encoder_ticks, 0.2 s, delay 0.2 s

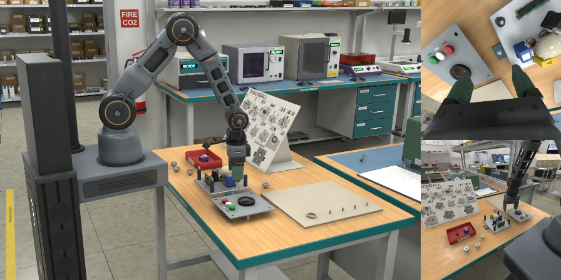R joints 19 34 121 1 25 5, 422 -123 103, 1 1 -100, 42 91 1, 76. Torso joints 555. Base. Camera -352 -1328 666, 47 83 -30, 87 -49 0
2265,2432,3422,2064,2334,2101,76,555,0,0,2048

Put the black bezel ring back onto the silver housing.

2402,2504,3356,2049,2329,1773,76,555,0,0,2048
